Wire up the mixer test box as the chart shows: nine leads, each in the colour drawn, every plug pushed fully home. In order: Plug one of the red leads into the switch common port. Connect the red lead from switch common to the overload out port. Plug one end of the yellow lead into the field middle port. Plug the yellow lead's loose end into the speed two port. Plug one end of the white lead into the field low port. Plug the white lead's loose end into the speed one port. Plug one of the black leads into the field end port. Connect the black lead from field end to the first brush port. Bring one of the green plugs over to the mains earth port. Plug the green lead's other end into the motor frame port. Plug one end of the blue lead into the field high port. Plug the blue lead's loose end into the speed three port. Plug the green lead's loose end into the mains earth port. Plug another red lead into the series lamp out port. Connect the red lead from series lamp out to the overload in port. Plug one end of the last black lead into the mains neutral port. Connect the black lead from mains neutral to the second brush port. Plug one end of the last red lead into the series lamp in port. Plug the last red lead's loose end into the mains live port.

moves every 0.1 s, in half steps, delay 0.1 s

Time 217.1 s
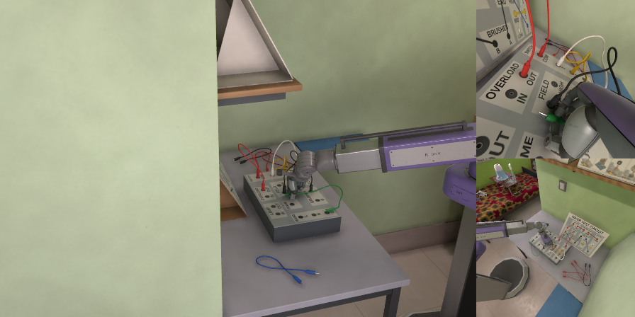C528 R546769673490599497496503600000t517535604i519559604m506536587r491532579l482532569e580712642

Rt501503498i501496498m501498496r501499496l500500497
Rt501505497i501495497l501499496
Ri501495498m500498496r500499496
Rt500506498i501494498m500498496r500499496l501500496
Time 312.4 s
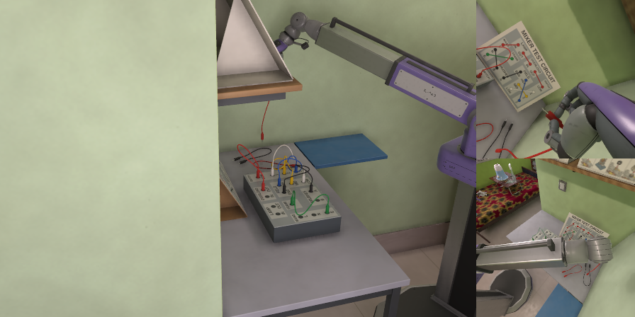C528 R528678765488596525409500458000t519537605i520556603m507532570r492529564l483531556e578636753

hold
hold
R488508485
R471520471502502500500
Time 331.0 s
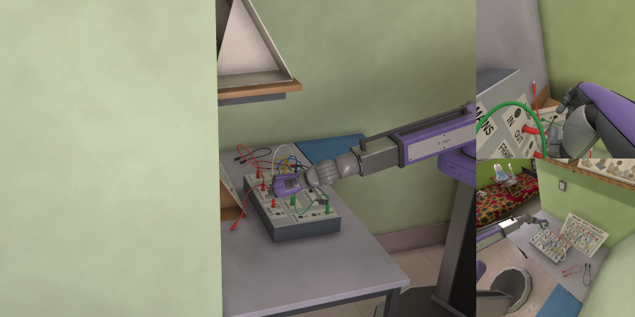C528 R531747642479576562406501467009t518528604i518568605m506536586r491531578l482532570e590702629

R479478504455492485500
R481486504459492486500
R485496505467494489500
R490502503477496492500
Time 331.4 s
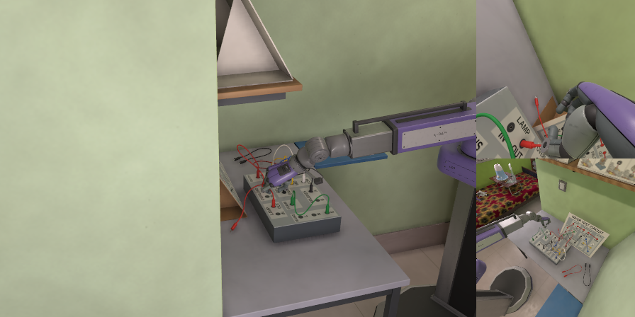C528 R527744642485592537407500462009t518528604i518568605m506536586r491532578l482532570e584694640

R496504502486498495500
hold
R502498502
hold
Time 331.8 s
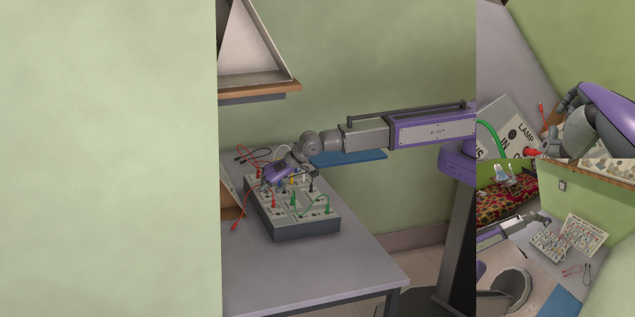C528 R526745641487594531408500461009t518528604i518568605m506536586r491532578l482532570e582694643

hold
hold
hold
R502500502
hold
R502500500
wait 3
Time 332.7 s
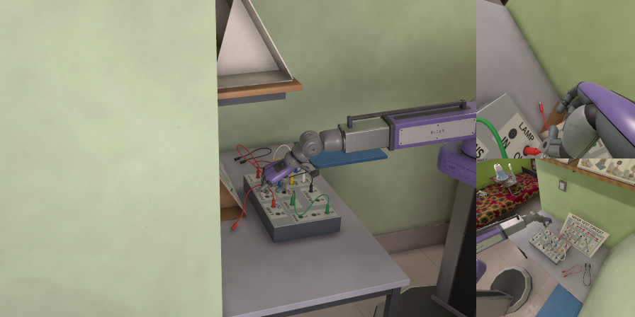C528 R527745642487594531408500461009t518528604i518568605m506536586r491532578l482532570e582694643

R498490502498508500500
R494480503494516497500
R487480505490528497500
R481484506486538497500
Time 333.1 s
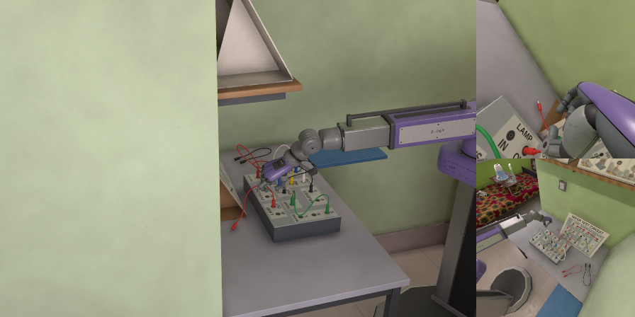C528 R525743642491595529404500472009t518528604i518568605m506536586r491532578l482532570e580692642

R473492507482546496500
R467498511480550496500
R463504512480552498500
R463506512480552500500
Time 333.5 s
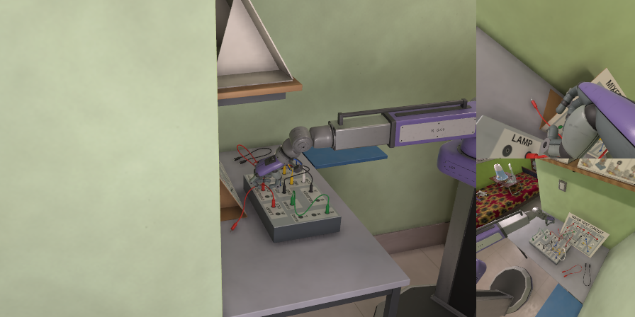C528 R519742644502599517400501506009t518528604i518568605m506536586r491532578l482532570e571690641

R463512512479552504500
R460516514479552506500
R460522514481552506500
R462526514481552508500
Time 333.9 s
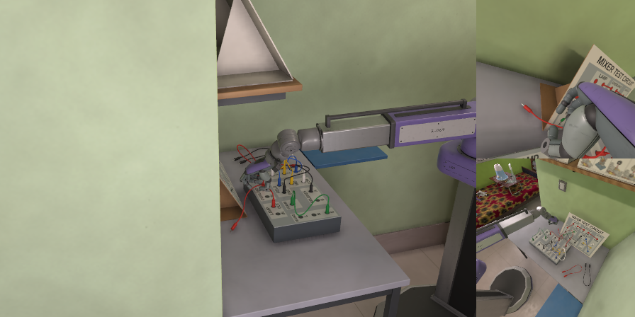C528 R510747646502600499411502546009t518528604i518568605m506536586r491532578l482532570e561693640

R465532512483552510500
R467538511483554512500
R471552509484552514500
R475562509486552515500
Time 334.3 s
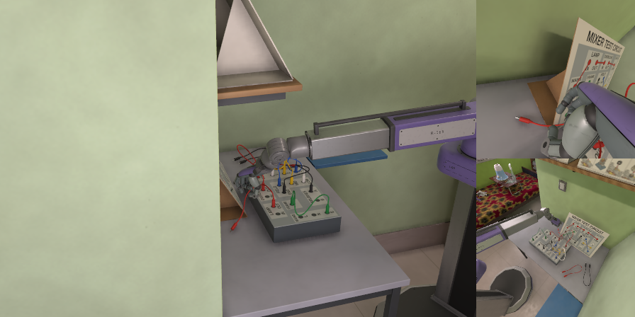C528 R503754647492599489431503572009t518528604i518568605m506536586r491532578l482532570e554701639

R481574506491542513500
R487580505493532509500
R496570502495516506500
R498554500
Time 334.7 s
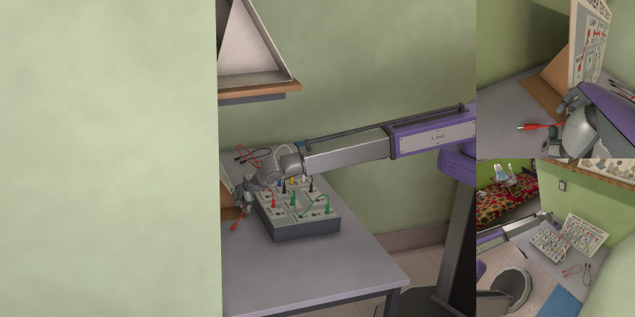C528 R500770648483597486449504586009t518528604i518568605m506536586r491532578l482532570e550716637

R500528500
R502510500500500500500
hold
hold
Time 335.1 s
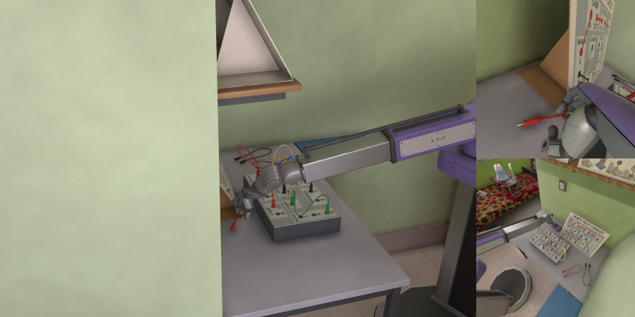C528 R500774648482597486449504586009t518528604i518568605m506536586r491532578l482532570e550719637

hold
hold
hold
R500496500
hold
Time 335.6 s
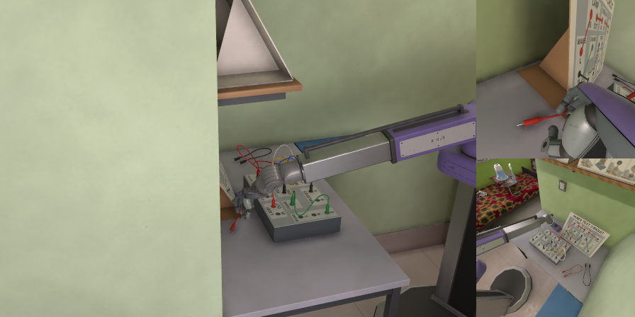C528 R499774648482597486449504586009t518528604i518568605m506536586r491532578l482532570e550719637

hold
hold
R492508495500498500500
R483520488500494500500
R474530481500490500500
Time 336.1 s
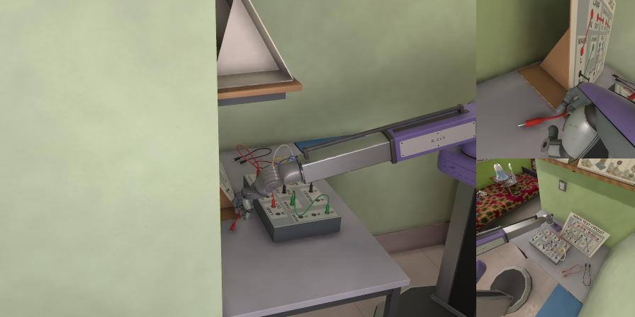C528 R497776646483597485447504585009t518528604i517567605m506536586r491532578l482532570e548721636

R472534479500490500500
R477538486500492500500
R489534493500494500500
R498524498
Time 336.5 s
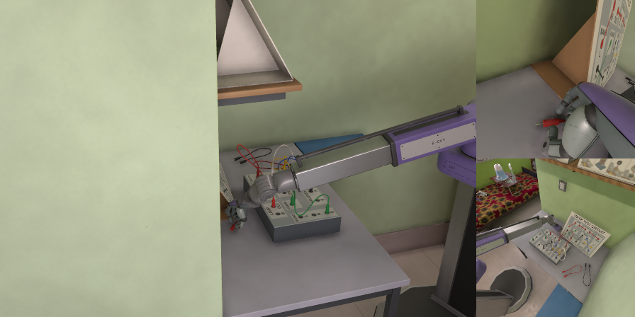C528 R493784644484598485443503582009t518528604i518567605m506536586r491532578l482532570e544728634

R500514500
hold
hold
Rt500501500i500498500
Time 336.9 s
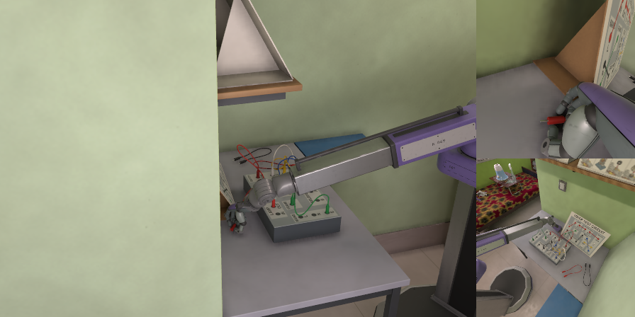C528 R493785644484597485443503582009t518528604i518567605m506536586r491532578l482532570e544729634

Rt500505500i501495499
hold
Ri501495499
Ri500495499
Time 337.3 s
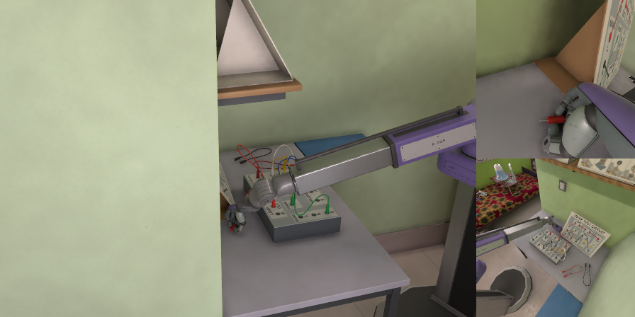C528 R493785644484597485443503582001t517533604i519562604m506536586r491532578l482532570e544729634

Rt500501500i500495499
Rt500502500i500495499
Ri500499500
Rt500502498i500498499r500499499
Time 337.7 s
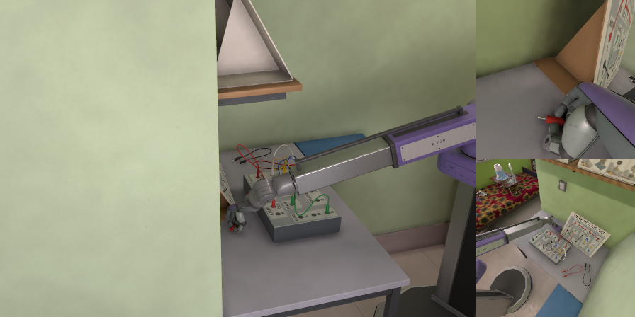C528 R493785644484597485443503582000t517534605i519558604m506536586r491532578l482532570e544729634

R502498500t501504497i501496497m501499496r500499496l501500497
Rt501505496i501494496m501498496l502499496
Rt500504497m500498496r500499496
Rt499506497i501494497m500498496r500499496l501499496
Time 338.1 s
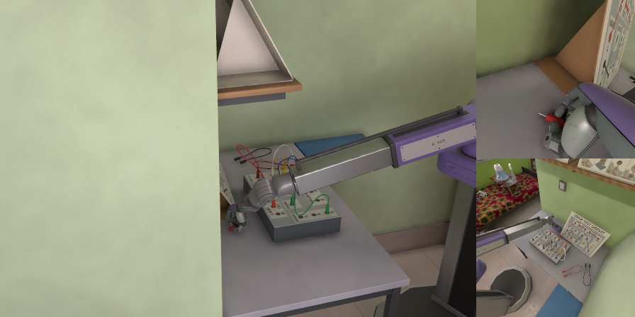C528 R493785644484597485443503582000t519536604i519557603m507534582r492531575l483531566e544730634

Rm500498496r500499496l501499496
Rm500499496r500499496l501499496
Rt500505497i501494497m500499496r500499496l501500496
Rm500499496r500499496
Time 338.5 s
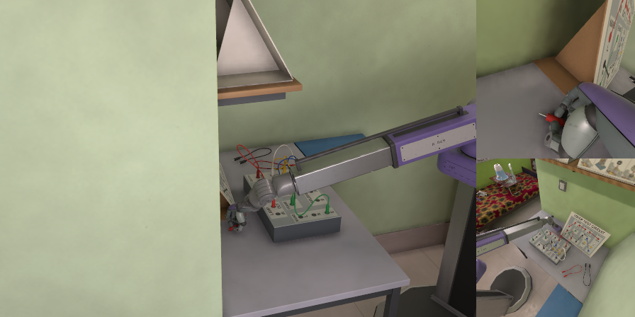C528 R493785644484597485443503582000t518536604i519557603m507533577r492529570l484530560e544730634

Rm500499496r500499496l500500498
Rt500505496m500499496r500499496l500500498
hold
Rt500503498i501497498m500500499r500500499
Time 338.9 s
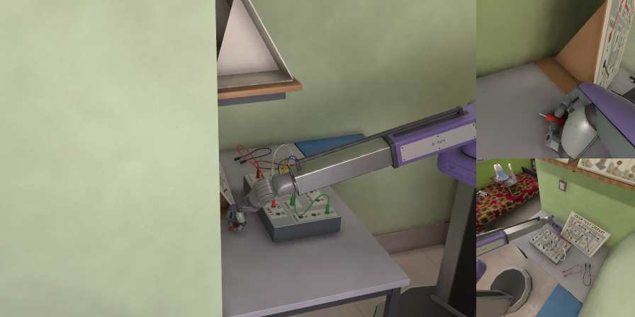C528 R493785644484597485443503582000t518536604i519557603m507532573r492528567l483530558e544730634

Rt500500501i500499500m500500502r500501502l500500501
Rt500499500i500501500
Rt500499500r500500501
Rt500499500i500501500
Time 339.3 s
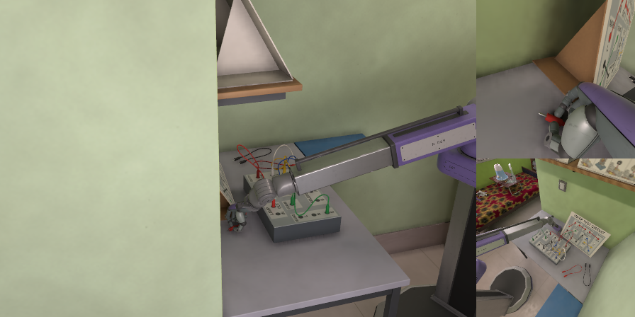C528 R493785644484597485443503582000t518535605i519559604m507532575r492529569l483530558e544729634

Rt500498500
Rt500495501i499504501
Rt500496500
Rt500498499m500501501r500500501l500500501
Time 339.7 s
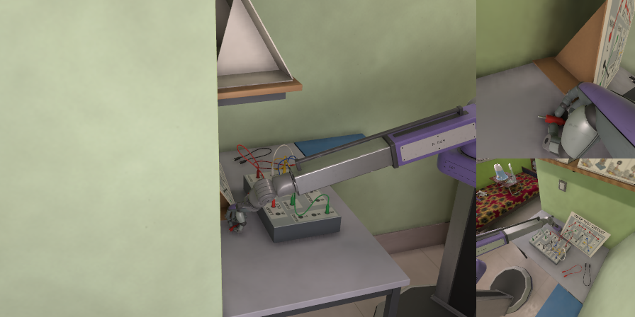C528 R493785644484597485443503582001t518531606i518562604m507532575r492528568l483530558e544730634

Rt500501499m500501503r500501503l500500504
Ri500501500m500500505r499502506l500501507
R502500500m499503509r500501504
Rt499504499i500497499m499504509r499502506l499502508
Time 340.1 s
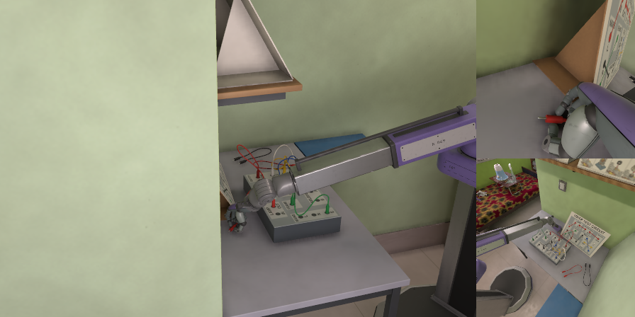C528 R493786644484597485443503582002t518532605i518563605m507533580r492530574l483531564e544730634

Rt500505499i501496499
Ri501496500m500502503
Rt500502500i501496500l500501502
Rt500500499i500499499r500500499
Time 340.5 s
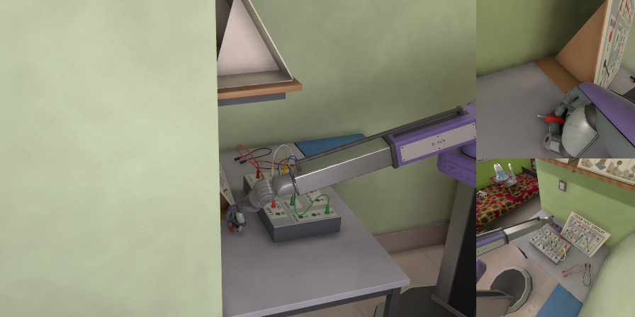C528 R493786644484597485443503582000t518535604i519560605m506536586r491532578l482532570e544730634

Rt500502498i500497498m500499497r501499496l501500498
Rt501505497i501495497m500498496l501499496
Rm500498496r500499496l502499496
Rt500507497i501494497m500498496r500499496l501499496
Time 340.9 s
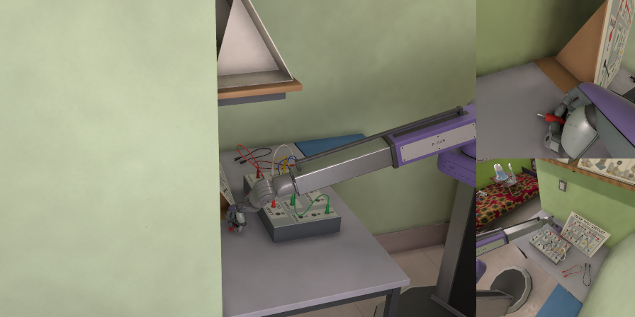C528 R493786644484597485443503582000t518536604i519558603m506535583r492531575l483531566e544730634

Rm500498496r500499496l501499496
Rm500499496r500499496l501499496
Ri501494497m501499496r500499496l501500496
Rt501507496m501499496r500499496
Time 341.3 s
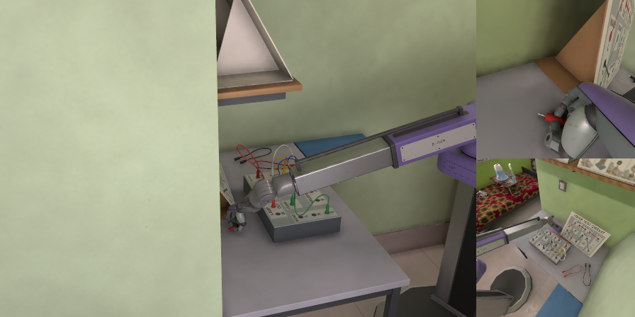C528 R493786644484597485443503582000t518536604i519558603m507533577r492529570l484530560e544730634

Rm500499496r500499496l500500498
Rm500499496r500499496l500500498
hold
Rt500507496m500500497r500500496l500501499
Rt500509495i501493496
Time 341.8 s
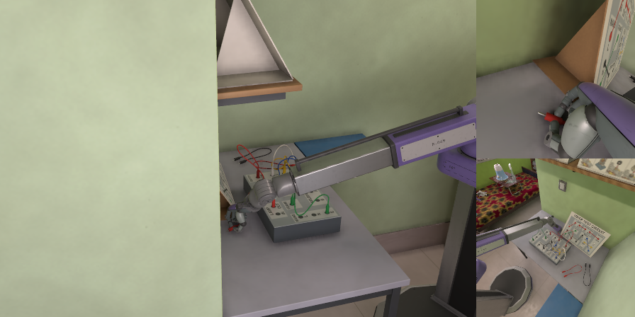C528 R493786644484597485443503582000t518536604i519558603m507532573r492528566l483531557e544730634

R502490498t501514491i502488492m500501499r500501498l500500502
R503480490t502518488i504484489r500501498l501500501
R506468477m500500499
R508458465t502519487
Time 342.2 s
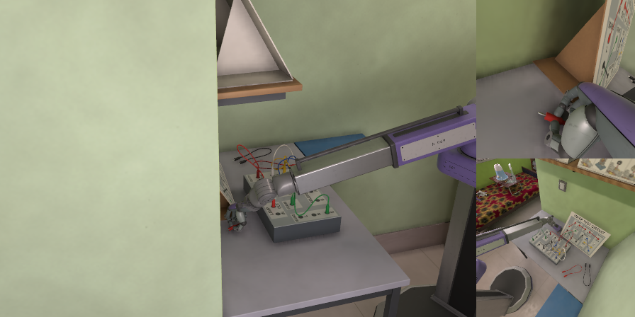C528 R493784642484597485443503582000t518537604i520556602m507532572r492529565l483531557e545727632

R509452467i503486491
R508448477502500496500m500500499
R511434487509500489500
R517416496516498480500
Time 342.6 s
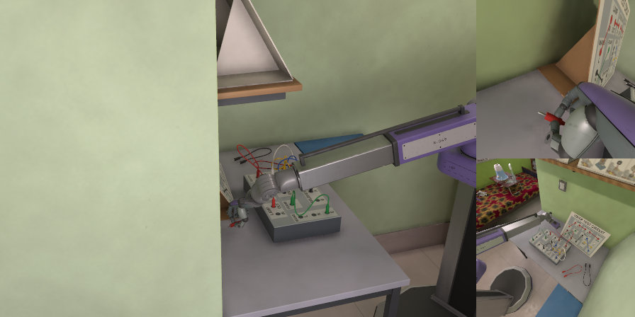C528 R495774636485598486443503582000t518537605i519556603m507532570r492529565l483531557e545717627

R529408513521496470500
R537404528526496464500
R546412545528498461500t502519486
R550422558530498459500
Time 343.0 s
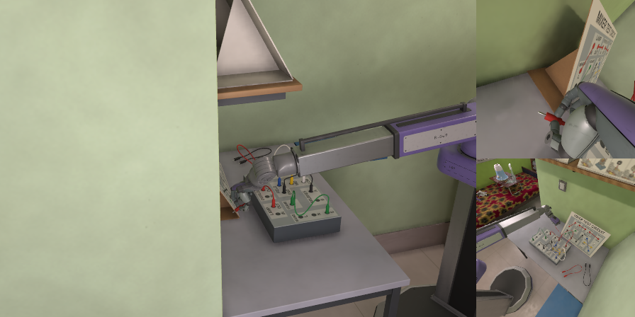C528 R503753642509599504442502581000t518537605i519556603m507532570r492529565l483531557e542700624

R555434570532498459500
R560448577532498459500
R564462581532498459500
R564478585532498459500
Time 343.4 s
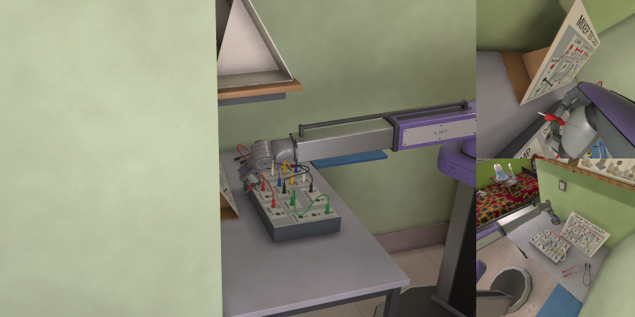C528 R514743655533592523441501581000t518537605i519556603m507532570r492529565l483531557e542694629

R564504585528498463500
R560530581523498470500
R546556561514500483500t503519485i503486491
R527572535
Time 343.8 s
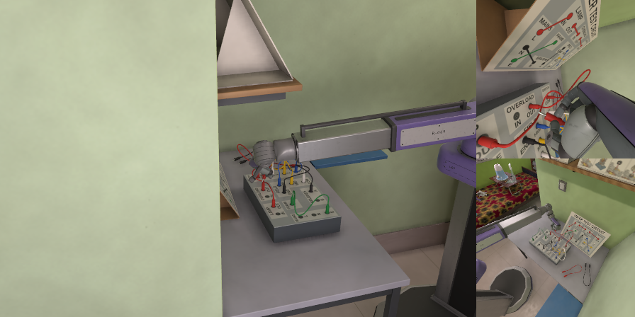C528 R528747673552576539440500580000t518537604i519556603m507532570r492529565l483531557e545703637

R512570515502500498500
R505556507
R502532502
hold
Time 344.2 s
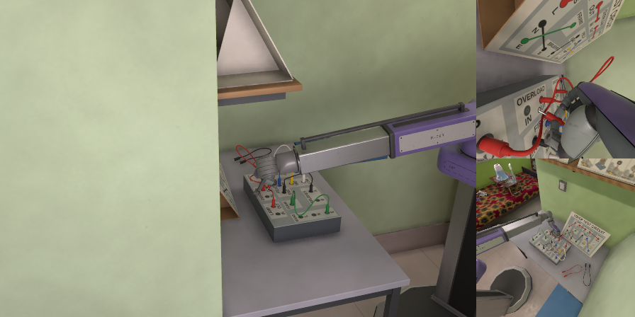C528 R529758675553575540440500580000t519537604i519556603m507532570r492529565l483531557e546714638

hold
hold
hold
R504504498
R506508497
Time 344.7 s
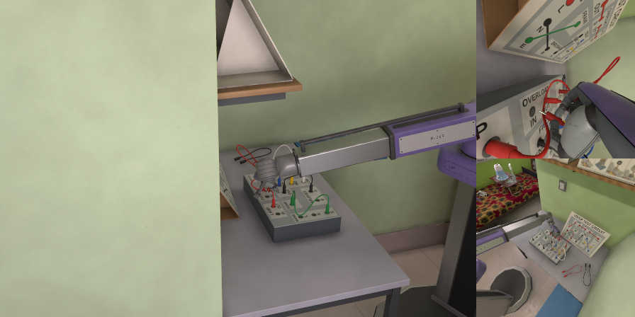C528 R529759675553575540440500580000t519537604i519556603m507532570r492529565l483531557e546714638

R506510497
R504508498
R502508500
R500506500
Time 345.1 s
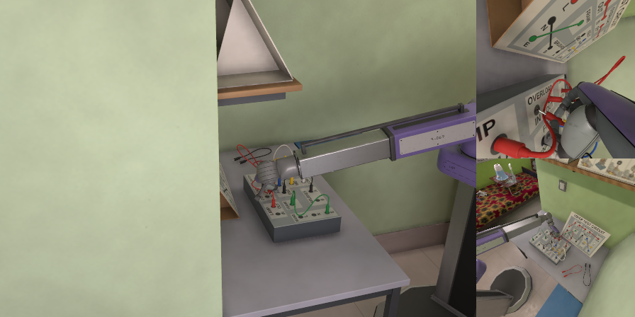C528 R530761674553575540440500580000t519538604i519557603m507532570r492529565l483531557e547716637

R498504500
R496500498t501519485i503486492
R494498495
R492498495t501519487i504484488
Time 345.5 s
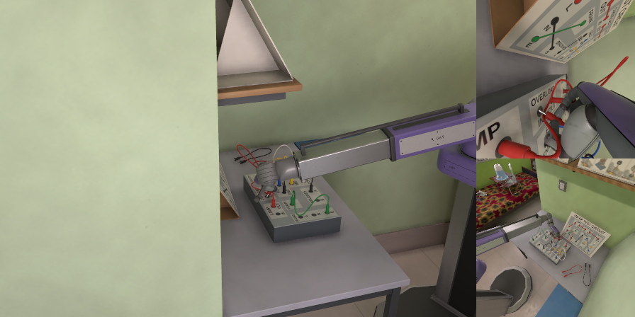C528 R529762674553575540440500580000t519538604i519557604m507532570r492529565l483531557e546717637

R492498495
R492498495
R492500495
R492500495
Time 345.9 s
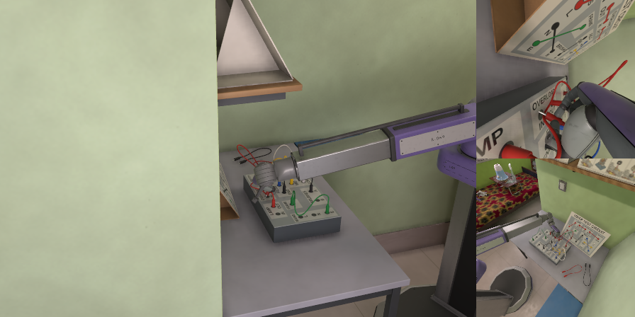C528 R527762673553575540440500580000t518538605i519556603m507532570r492529565l483531557e544717636

hold
hold
hold
hold
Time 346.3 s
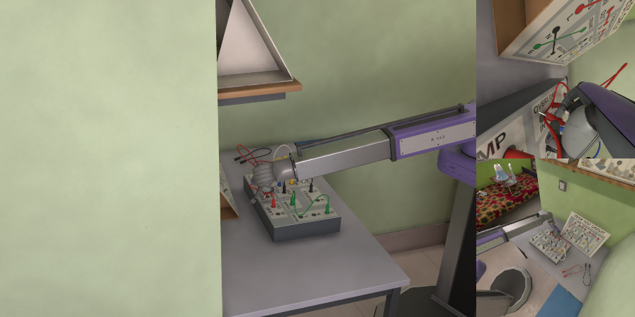C528 R526762672552575540440500580000t517537605i519556603m507532570r492529565l483531557e543717636

hold
R500494500
R500490500
R502486500
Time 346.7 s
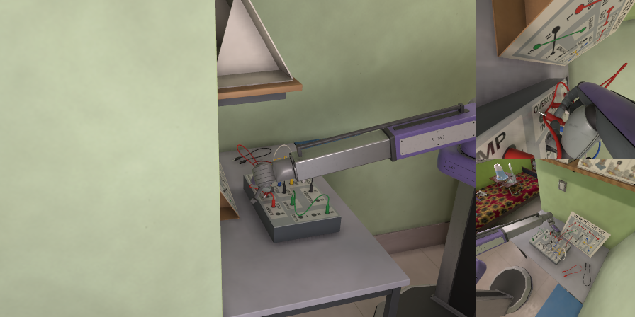C528 R526762672552575540440500580000t517537605i519556603m507532570r492529565l483531557e543716636

R504486502
R507488507
R513494511
R517496514
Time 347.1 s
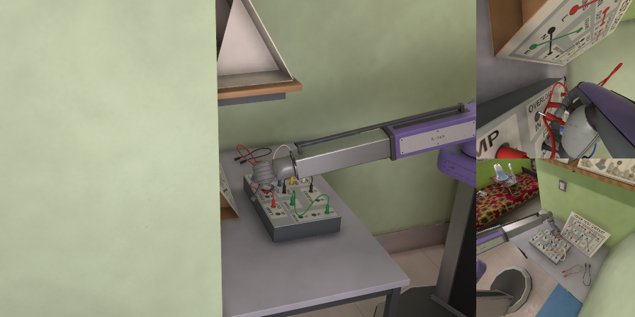C528 R527760673552575540440500580000t517537605i519556603m507532570r492529565l483531557e544714637

R517496512
R511496509
hold
hold
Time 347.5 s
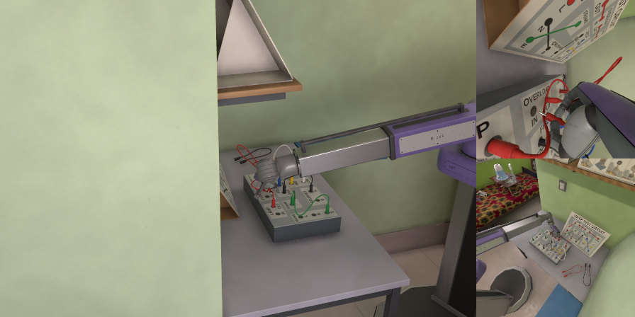C528 R529759675552575540440500580000t517537605i519556603m507532570r492529565l483531557e547714638

R502498500
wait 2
R502504502
R502510504
R502512504
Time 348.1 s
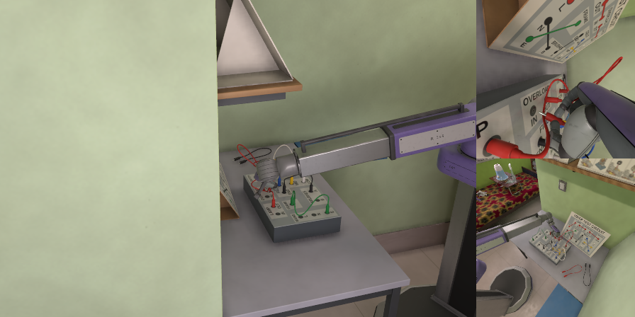C528 R529760675553575540440500580000t517537605i519556603m507532570r492529565l483531557e547715638

R502510502
R502508500
R502506500
R500504498
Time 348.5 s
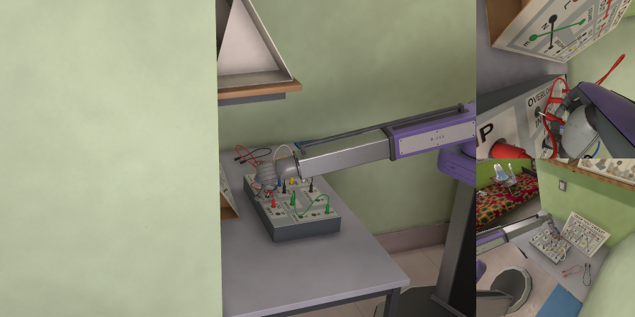C528 R529762676552575540440500580000t517537605i519556603m507532570r492529565l483531557e546717638

R498500496
R496498496
R495498493
R493498493
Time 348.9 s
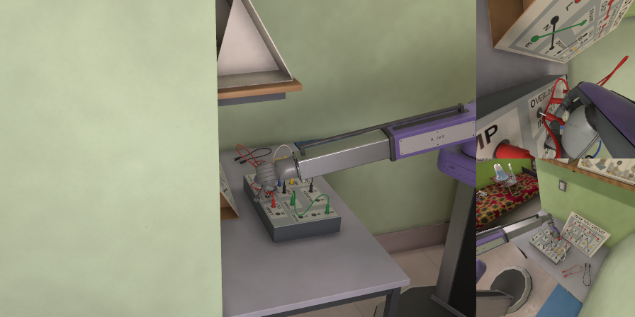C528 R529762675553575540440500580000t517537605i519556603m507532570r492529565l483531557e546717638

R493500491
R493500491
R493502491
R493504491
